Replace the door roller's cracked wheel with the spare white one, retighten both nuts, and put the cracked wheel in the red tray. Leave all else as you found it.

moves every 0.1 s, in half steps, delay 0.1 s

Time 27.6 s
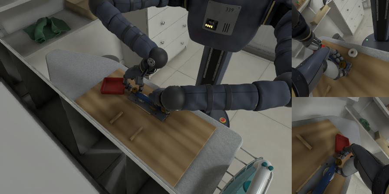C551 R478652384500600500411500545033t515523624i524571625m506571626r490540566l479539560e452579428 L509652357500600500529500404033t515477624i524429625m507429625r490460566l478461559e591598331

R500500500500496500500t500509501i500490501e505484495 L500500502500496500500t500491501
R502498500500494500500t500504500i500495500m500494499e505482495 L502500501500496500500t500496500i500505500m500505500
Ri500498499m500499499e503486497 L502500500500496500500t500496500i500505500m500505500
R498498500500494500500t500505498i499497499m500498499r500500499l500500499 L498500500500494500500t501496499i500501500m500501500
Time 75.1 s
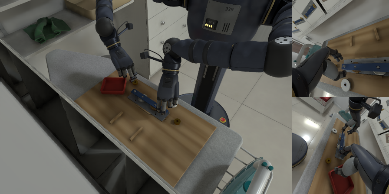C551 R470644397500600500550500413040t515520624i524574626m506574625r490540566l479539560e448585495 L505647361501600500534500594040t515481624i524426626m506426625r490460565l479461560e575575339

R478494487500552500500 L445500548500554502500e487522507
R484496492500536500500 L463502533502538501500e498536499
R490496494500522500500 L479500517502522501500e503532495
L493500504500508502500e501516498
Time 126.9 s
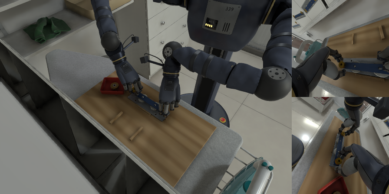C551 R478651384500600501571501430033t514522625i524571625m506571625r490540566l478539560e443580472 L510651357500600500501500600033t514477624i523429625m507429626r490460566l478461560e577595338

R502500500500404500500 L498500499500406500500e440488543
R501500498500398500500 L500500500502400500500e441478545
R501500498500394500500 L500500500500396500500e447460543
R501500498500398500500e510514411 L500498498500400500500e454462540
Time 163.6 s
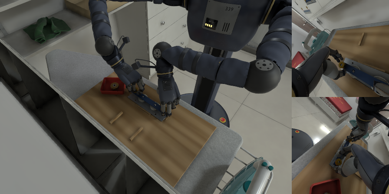C551 R479651384500600500584500445033t515523624i524571625m507571625r490540566l479539560e443582469 L509652357500600500481500598033t515477624i524429625m507429625r490460566l479461560e573594341

hold
R500500500500502500500t500503500i500496500m500496500 L500500502500504500500t500496500i500504500m500504500
R498502500500504500500t500507500i500493500m500493500 Li500505500m500505500
R500500500500504500500t500504500i500498500m500499500r500500499 L500500498500504500500t500496500i500505500m500505500
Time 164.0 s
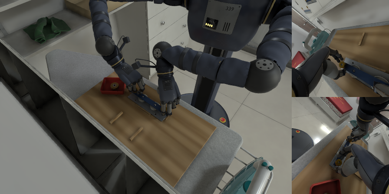C551 R479651384500600500583500444030t515524624i524569625m507569625r490540566l479539560e443583469 L509652357500600500482500598029t515475624i524431625m507431625r490460566l479461560e573594341

R502500500500504500500t500501500i500498500m500498500r499500500 L501500498500506500500t500496500i500505500m500505500
R502500500500506500500t500503500i500495500m500495500r499500500 L502500500500508500500t500496500i500505500m500505500
R500500500500514500500i500495500m500496500r500500501 L500500502500514500500t500499500e501474496
R500500500500538500500t500499500i499500500m499500500 L500500502500536500500t500496499i499502499m500502499r500500499e517458484
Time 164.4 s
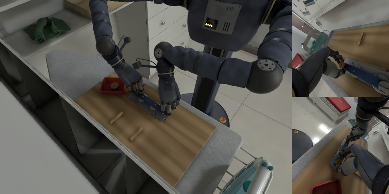C551 R479651384500600501581500441021t515528624i524564625m507564625r489540566l479539560e443583470 L509652357500600500487500599021t515472624i524436626m507436626r490460566l479461560e574594340

R500500502500562502500t501504499i499500499m500499499r500500499l500500499 L500500502500562500500t500490497i499504498m500504498r500500497l500500497
R500500502499572502500t501508498i499497499m500497499r500500497l501500497 L502500501500572500500t500488497i499505498l501500497
R502500501498570500500t501510498i500495499m500495498 L502498500500570500500t500488497i499507499m499506498r500500497
R502498501500568498500t501509498i500495499m499494498r500500497l501501497 L500498500500568500500t500488497i499508498m499507497r500500497l501499498
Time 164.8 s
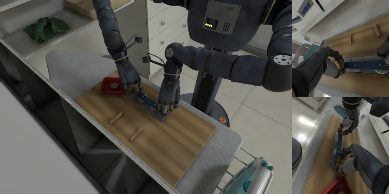C551 R479652384499600500543501410019t515530624i523563625m507565625r490540564l479539557e444581478 L510652357500600500536500593019t516470624i524436625m506436625r491460563l479461557e582586334

R500500500500568500500t501510497m499493497r500500497l501501497e500516510 L500498500500568500500l500500498
R500500500500570500500t502510497r500500497 L502498500502570501500t500487496r500500497l500500498
R500498500500574500500t502512497i499494498m500491497r500500497l500500498 L502500500502572501500l500500498
R502498500500580500500t502511497i499493498r500501497l500500498 L502500500500576502500r499500497l500499498
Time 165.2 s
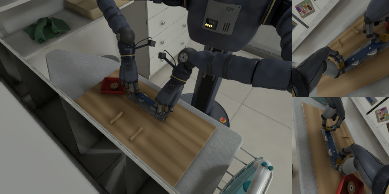C551 R479652384500600501500501400018t515531623i524563625m506565625r490540561l479540554e444584479 L509652357500600500573500568018t516470624i524437625m506437625r491460560l479460555e591584330

R502500500500588502500l500500498 L502500500500586500500e557476482
R500500500500590502500m500492497r500501498l500501498 L502500500500590500500r500499498l500499498
R500498500500580502500 L502500500502580500500
R500498500500570500500r500501498e502504419 L502500500502568500500
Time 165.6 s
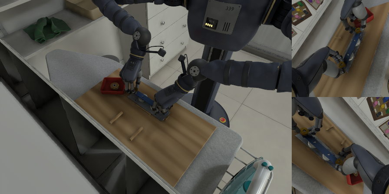C551 R479652384500600500436500423018t515531624i524563625m506564625r490541558l479541552e443587464 L510652357501600500600499507018t518470624i524436626m505437625r490459557l479459552e604579326

R500500500500564500500t502509498i498495499m500494498l500501499 L500500500502562500500t496488496r499499499l500499499
R500498500500562502500t503508498r500501499 L500500500500560500500
R500500500502560501500t503507498i499496499m500495498r499501499 L500498498500560502500
R500500502502560500500t504509498i499495498m500494498r499502499 L500498500502562501500r500499499e501570498
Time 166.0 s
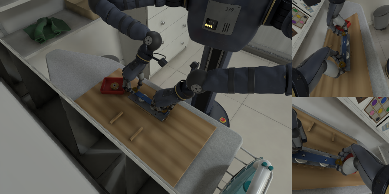C551 R479651384500600500409500459018t513530624i524563625m506564625r490542556l478542551e444589449 L510652356500600499593500463017t517469624i524436626m505438624r490458557l478458551e605580326

R502500501502570500500t504511497i499494498e518494428 L500498500500572500500e491602504
R502500501502586500500t505513497m500493498e523462414 L500500502500586500500
R502500500500574502500i498493498 L501500504500576502500t495489497i498510497m501504499
R502498500500538502500t507512497e514476464 L501498504500540502500e478514509
